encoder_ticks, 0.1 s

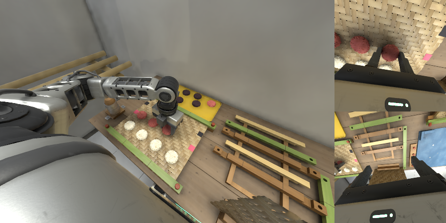R joints -23 133 42 104 -50 90 -141, 383 -265 1097, 0 0 -100, 0 -100 0, 110. L joints 55 51 -70 127 68 -96 65, 333 177 812, 0 0 -100, -10 -99 0, 46. Torso joints 352. Base. Head 31 49. Camera 107 41 1222, 57 34 -75, 52 -85 0
1781,3558,2527,3236,1477,3069,439,110,2679,2629,1252,3488,2827,955,2784,46,352,0,0,2048,2404,2600

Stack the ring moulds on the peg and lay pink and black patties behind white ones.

1780,3557,2526,3237,1476,3068,439,110,2673,2630,1230,3479,2808,978,2781,45,353,0,0,2048,2403,2599
